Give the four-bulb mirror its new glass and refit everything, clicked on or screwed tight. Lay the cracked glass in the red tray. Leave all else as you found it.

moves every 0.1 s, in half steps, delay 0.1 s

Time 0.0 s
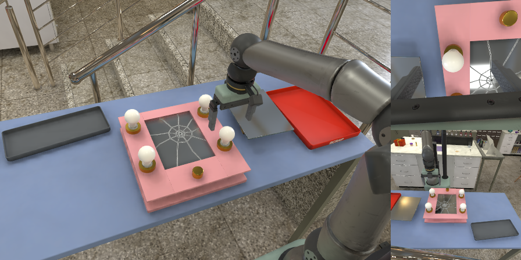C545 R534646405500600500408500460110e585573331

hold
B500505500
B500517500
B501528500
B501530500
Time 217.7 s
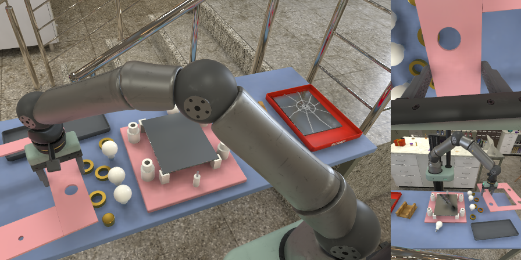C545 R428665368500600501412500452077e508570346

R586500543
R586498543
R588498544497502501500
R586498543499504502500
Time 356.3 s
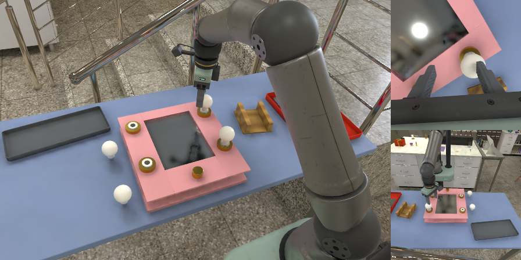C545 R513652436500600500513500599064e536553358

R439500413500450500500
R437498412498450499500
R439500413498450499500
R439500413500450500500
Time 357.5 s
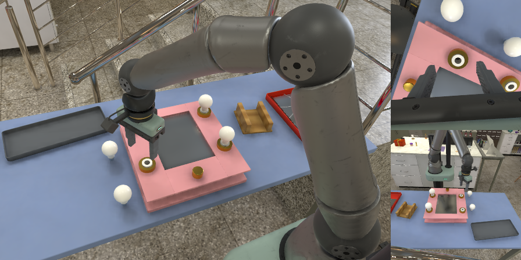C545 R472652376500600500413500549064e535545334

R454552435500454500500
R469568454500460500500
R485566478500472500500
R494546493499486502500
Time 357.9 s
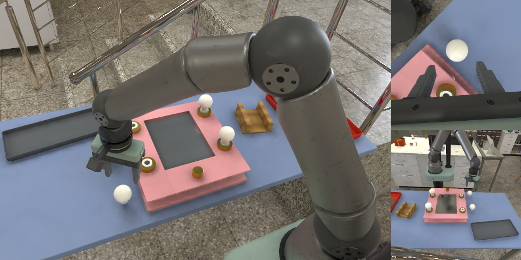C545 R463664364500600500402500518064e527550334

R498520499
hold
R500498500500500500500
hold
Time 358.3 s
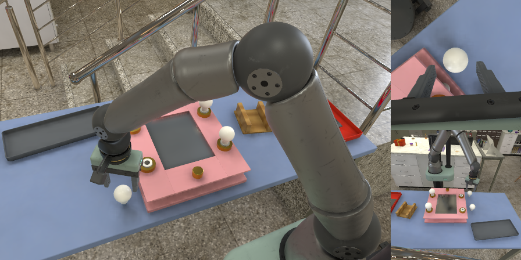C545 R463668363500600500401500514064e526551335

R500512500
R502534501
R502550501499498497500
R500552500
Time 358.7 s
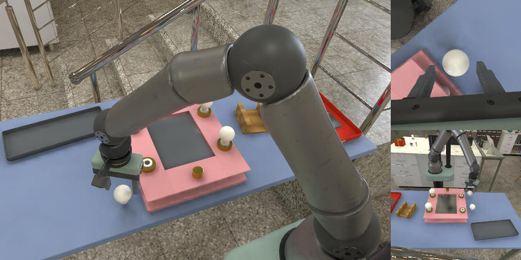C545 R463674363500600500401500514064e523553336

R500546500500500500500
R500542500
R500532500
R500514500
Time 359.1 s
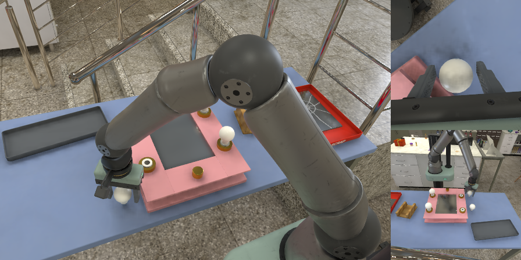C545 R463683363501600500401501514064e519557338

hold
hold
R500500500500500500480
hold
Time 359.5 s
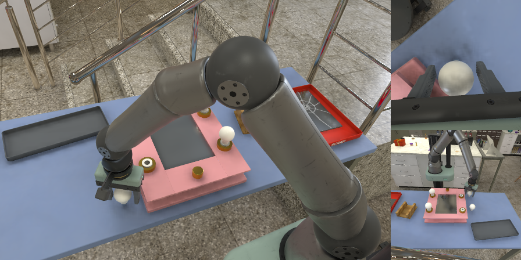C545 R463684363500600500401500514061e518558338

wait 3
R500500500500500500497
hold
hold
R500492500
R500482500
R500478500
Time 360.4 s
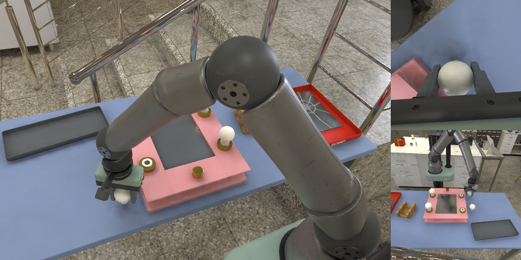C545 R463683363500600500401501514046e518557338

R500478500
R500478500
R500480500
R500480500
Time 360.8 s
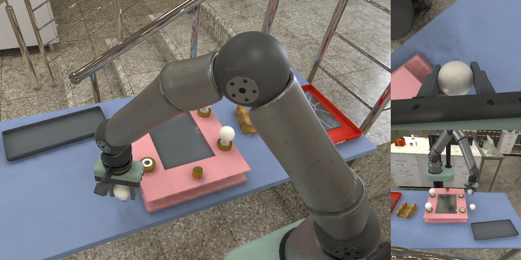C545 R463678363500600500401500514046e521555337

R500480500
R500480500
R500480500
R500478500
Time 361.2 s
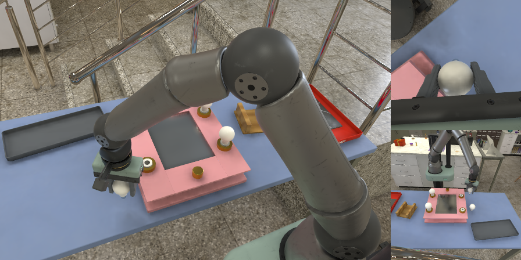C545 R463674363500600500401500514046e523553336

R500478500
R500480500500498500500
R500480500500492500500
R499480502500474500500
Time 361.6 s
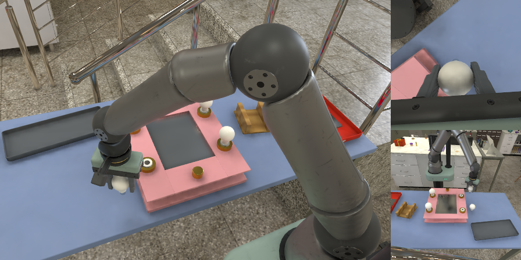C545 R463669363500600500401500513046e525551336

R499480502500452500500
R501480503500426500500
R504480506500404500500
R505480509500394500500
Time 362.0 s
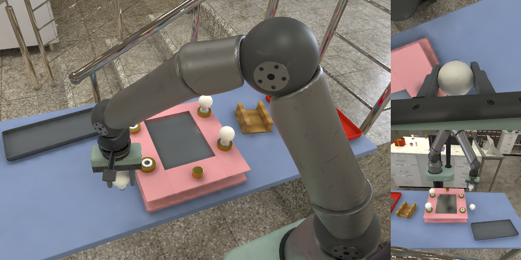C545 R463665364500600500403500477046e529549338

R505482509498392499500
R507484509498392499500
R508488512500392500500
R509490515500390500500
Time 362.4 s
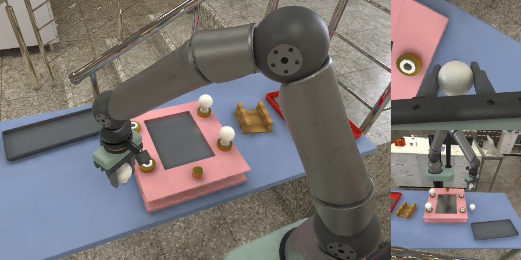C545 R464660366500600500458500409046e534548345

R509490515500390500500
R510494517498392499500
R510496517498392499500
R510498517500392500500
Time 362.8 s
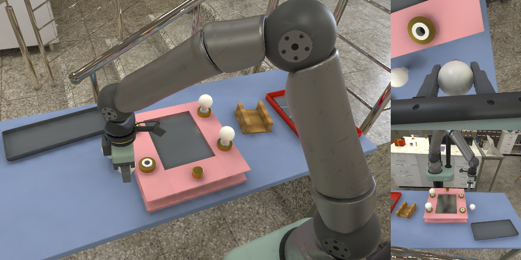C545 R467659369501600500539499408046e538548352

R511498515499392502500
R510500517499390502500
R511500520500390500500
R512500518500390500500
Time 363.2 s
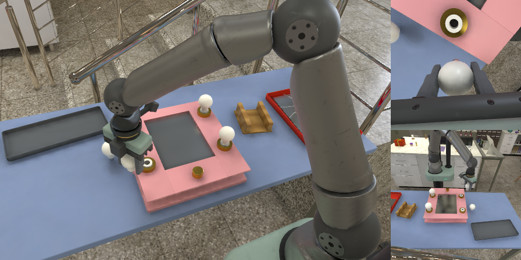C545 R469658373500600500590500457046e542549357

R510500517500392500500
R510502517500398500500
R510502517500408500500
R510502517500432500500
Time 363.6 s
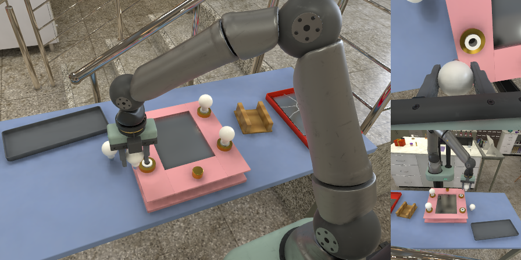C545 R471659377500600500590500544046e547552367

R509504515500458500500
R506504507500480500500
hold
hold
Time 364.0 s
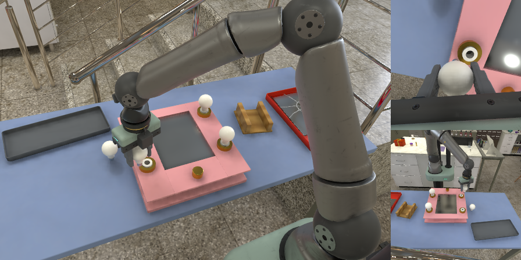C545 R473659380500600500574500567046e549553369

hold
hold
R513498516497462501500
R525500533497428501500
R523512532497428501500
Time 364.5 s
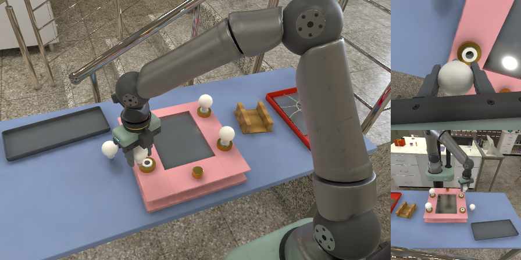C545 R474659381500600500566500575046e550553370

R513526514500442500500
R504530506500468500500e507526535
R501526503e503524529
R502516501e500512515
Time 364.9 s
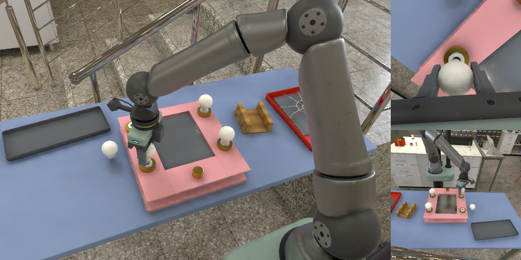C545 R477663385500600499529501596046e554558378

R501504498500500500500
hold
hold
R500502500500548500500
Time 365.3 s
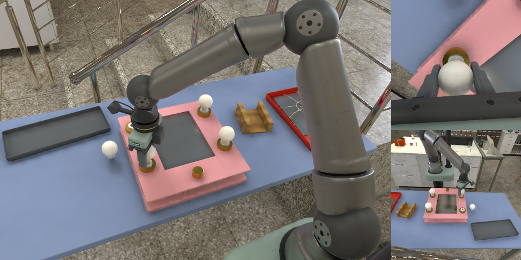C545 R477665385500600499529501596046e554559380

R500502500500598500500
R500502500500616500500
R500502500500616500500
R502502501500616500500
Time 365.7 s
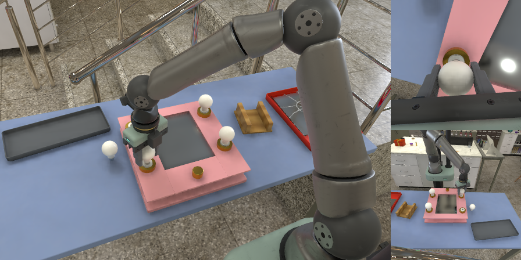C545 R477665385499600499583501555046e550554373

R502502501500616500500
R502502501501616498500
R502502501501616498500
R502502501501616498500
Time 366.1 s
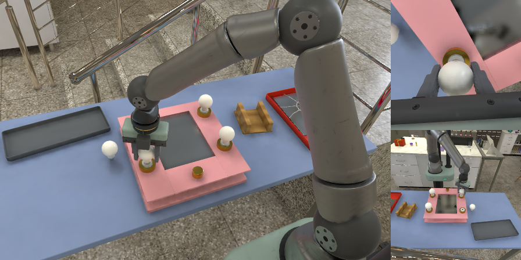C545 R477665385499600500596501471046e546551365

R502502501501616498500
R504502502501616498500
R504502502501616498500
R504502502501616498500
